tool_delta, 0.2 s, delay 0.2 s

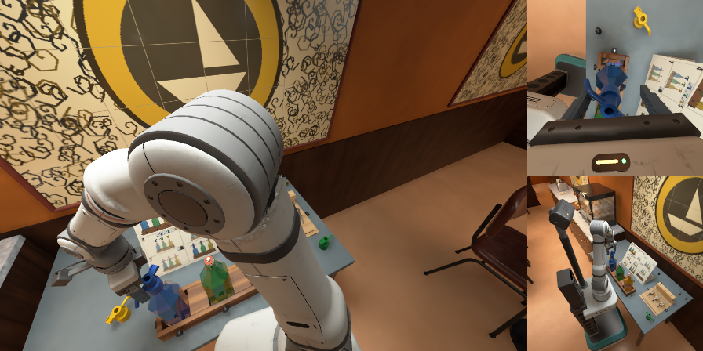R -326 546 207, -1 100 1, -61 -1 79, 85. Base. Camera 1578, 0 65 76, 100 0 0

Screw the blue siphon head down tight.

R487492500500500500500 B500500500
